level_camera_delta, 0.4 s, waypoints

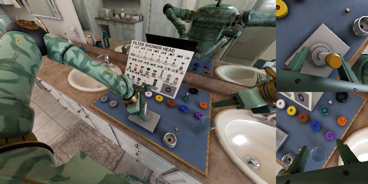R 330 283 223, -11 88 46, 97 0 24, 64. L 32 418 265, 48 88 -3, -2 -2 -100, 64. Base. Camera 491, 0 71 71, 100 0 0

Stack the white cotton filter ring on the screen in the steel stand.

R491500507 L500488500500500500500 B500500500
